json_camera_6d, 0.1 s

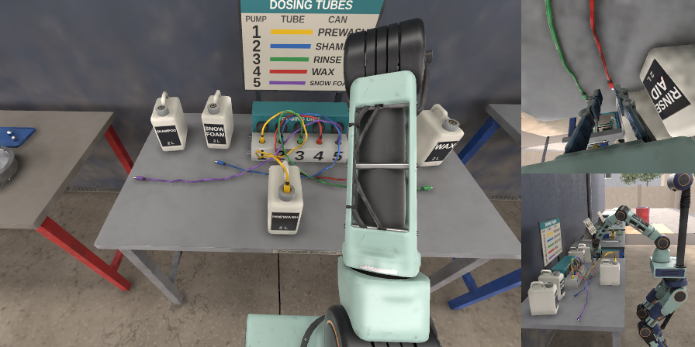R 478 -41 830, 56 44 70, -22 -74 64, 30. Base. Camera 1450, 0 -66 -75
{"arm": {"position": [0.478, -0.041, 0.830], "rotation": [-0.801, 0.511, 0.312, -0.222, -0.737, 0.638], "gripper": 0.030}, "base": [0.000, 0.000, 0.000]}

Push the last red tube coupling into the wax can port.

{"arm": {"position": [0.486, -0.040, 0.837], "rotation": [-0.794, 0.521, 0.313, -0.231, -0.735, 0.638], "gripper": 0.030}, "base": [0.000, 0.000, 0.000]}
